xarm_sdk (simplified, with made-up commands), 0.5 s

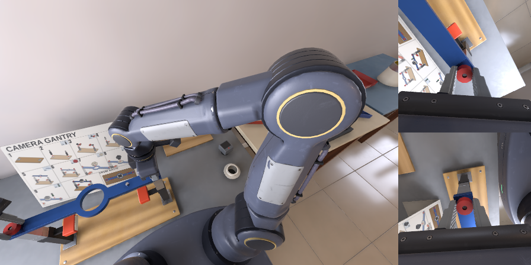R 306 11 272, 0 0 -100, -100 9 0, 29. L 303 392 271, 0 0 -100, -77 64 0, 27. Base. Camera 40 -30 759, 57 -25 -78, -41 -91 0
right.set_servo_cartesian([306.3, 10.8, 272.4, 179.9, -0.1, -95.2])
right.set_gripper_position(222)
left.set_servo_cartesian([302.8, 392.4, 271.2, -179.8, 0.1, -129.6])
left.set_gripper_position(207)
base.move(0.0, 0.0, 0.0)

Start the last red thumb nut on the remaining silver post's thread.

right.set_servo_cartesian([305.6, 11.3, 269.8, 179.9, -0.2, -104.8])
right.set_gripper_position(322)
left.set_servo_cartesian([302.9, 393.9, 269.4, -179.9, 0.4, -140.9])
left.set_gripper_position(314)
